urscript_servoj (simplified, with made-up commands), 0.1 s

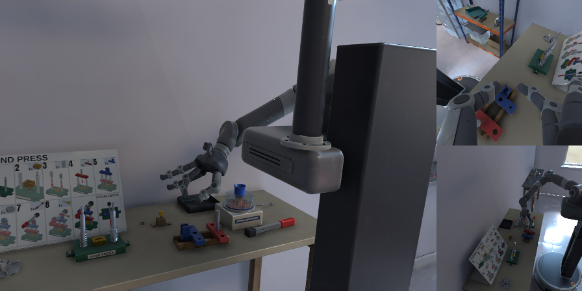R joints 50 84 57 107 -45 57 -33, 450 164 167, -36 68 -64, 86 51 6, 32, tips 0 -29 176, 30 122 159, 0 26 178, -30 122 159. Torso joints 978. Base. Camera -539 572 558, 88 -44 -20, -43 -90 5
servoj([0.8658, 1.4641, 0.9909, 1.8626, -0.7887, 0.9919, -0.5712])
rq_move(201)
set_thumb([0.000, -0.029, 0.176])
set_index([0.030, 0.122, 0.159])
set_middle([0.000, 0.026, 0.178])
set_ring([-0.030, 0.122, 0.159])
set_torso([0.978])
set_base([0.000, 0.000, 0.0000])

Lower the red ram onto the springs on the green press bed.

servoj([0.8175, 1.4618, 0.9855, 1.7616, -0.8302, 1.2005, -0.7601])
rq_move(202)
set_index([0.030, 0.126, 0.156])
set_ring([-0.030, 0.126, 0.156])
set_base([0.000, 0.000, 0.0003])
